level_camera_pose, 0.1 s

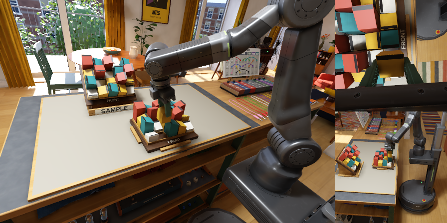R 35 338 567, 22 97 13, 50 0 -87, 43. Base. Camera 515, 7 51 85, 99 -14 0
R509584392522597513550500413043 B500500500

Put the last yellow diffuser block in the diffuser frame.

R509590392522597512550500413033
